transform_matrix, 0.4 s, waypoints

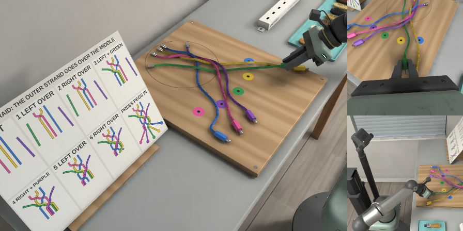R 423 5 49, 56 37 -74, 55 -84 0, 17. Camera 184 870 751, 41 -52 -75, -79 -61 0
matrix: 0.619 0.545 0.565 0.423 0.402 -0.838 0.369 0.005 0.675 -0.002 -0.738 0.049; gripper: 0.017

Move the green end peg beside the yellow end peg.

matrix: 0.610 0.546 0.575 0.420 0.395 -0.838 0.376 0.005 0.687 -0.002 -0.726 0.018; gripper: 0.028
